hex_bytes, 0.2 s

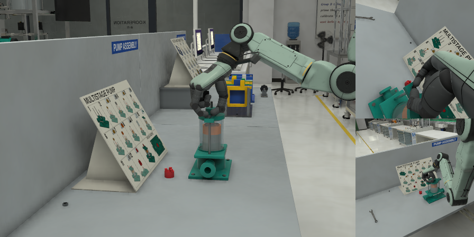R 89 263 1324, 1 100 1, -94 1 -35, 0, tips 22 42 129, 24 68 132, 8 54 85, -13 50 75. Base. Camera 448, 0 20 98, 100 1 0

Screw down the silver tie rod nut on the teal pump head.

800800800800800800F4B7F77AE8037F3857809800800800800800800800800800
